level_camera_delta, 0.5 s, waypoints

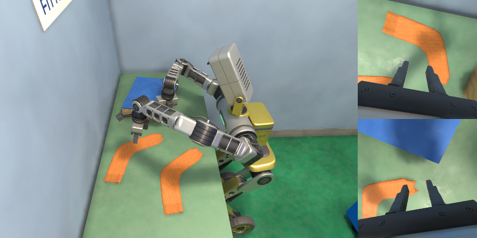R -68 879 992, -15 99 -2, 89 15 43, 40. L -189 829 773, -21 98 2, 2 -1 100, 40. Base. Camera 1794, 1 68 74, 100 -1 0

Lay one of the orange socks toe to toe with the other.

R451563416503500483500 L394609388501513520500 B500500500
